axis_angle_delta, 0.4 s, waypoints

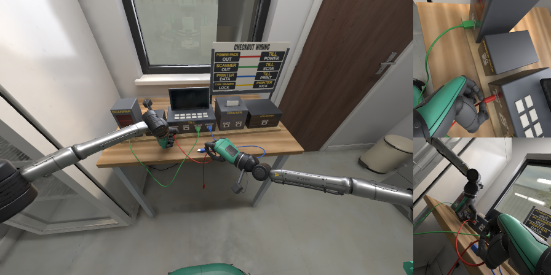R 526 -56 852, 53 51 -67, 48 47 74, 0, tips 17 38 107, 19 51 109, 7 45 64, -10 43 56, -22 42 51. L 656 84 842, 58 -60 -55, -7 -71 70, 0, tips 18 -37 105, 19 -56 108, 7 -43 72, -10 -40 63, -21 -39 57. Base. Head -6 34. Camera 151 -8 1283, 73 -8 -68, -10 -100 1

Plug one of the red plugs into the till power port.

right position: 0.0 0.0 0.0; thumb: 0.1 0.6 -0.3; index: 0.1 -0.5 -0.3; middle: 0.0 0.0 0.0; ring: 0.0 0.0 0.0; little: 0.1 0.0 0.0
left position: 0.0 -0.1 0.1; rotation: -0.10 -0.79 -0.61 0.2; gripper: 0.0; thumb: 0.2 -1.8 -1.1; index: 0.4 2.0 -1.4; middle: 0.0 0.0 -0.5; ring: 0.0 0.0 -0.5; little: 0.0 -0.1 -0.3
base: 0.0 0.0 0.0
head: -0.1 0.0
